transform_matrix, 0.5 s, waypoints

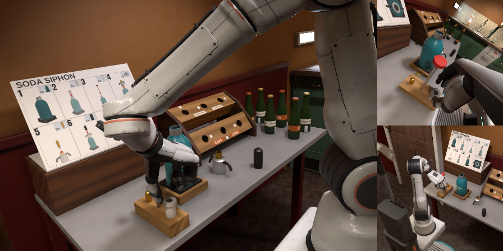R 468 139 877, 14 1 -99, 6 -100 0, 43, tips 21 35 177, 34 98 178, 9 99 178, -14 57 94, -30 55 85. Base. Camera -41 544 1278, 67 -67 -32, -72 -69 -8
matrix: 0.988 0.059 0.139 0.468 0.059 -0.998 0.005 0.139 0.139 0.003 -0.990 0.877; gripper: 0.043; thumb: 0.021 0.035 0.177; index: 0.034 0.098 0.178; middle: 0.009 0.099 0.178; ring: -0.014 0.057 0.094; little: -0.030 0.055 0.085
base: 0.000 0.000 0.000

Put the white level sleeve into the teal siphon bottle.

matrix: 0.988 0.059 0.141 0.469 0.058 -0.998 0.012 0.139 0.141 -0.003 -0.990 0.854; gripper: 0.026; thumb: 0.021 0.043 0.177; index: 0.034 0.088 0.178; middle: 0.009 0.091 0.178; ring: -0.014 0.058 0.094
